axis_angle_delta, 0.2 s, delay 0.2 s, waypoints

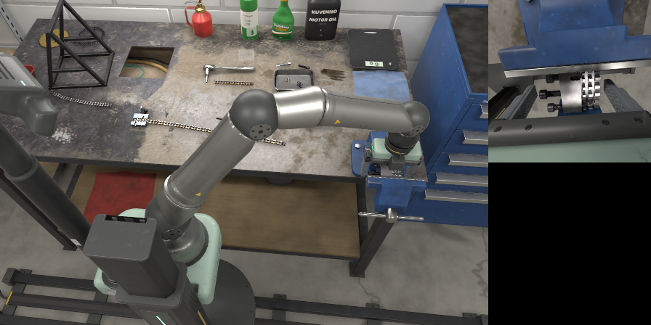R 226 -554 82, 0 0 -100, 0 -100 0, 104. Base. Camera -382 -278 977, 56 10 -82, 11 -99 -4

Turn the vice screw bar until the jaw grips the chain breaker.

position: -1.3 0.2 6.7; rotation: 0.20 0.84 -0.50 0.2; gripper: 10.1
base: 0.0 0.0 -0.1
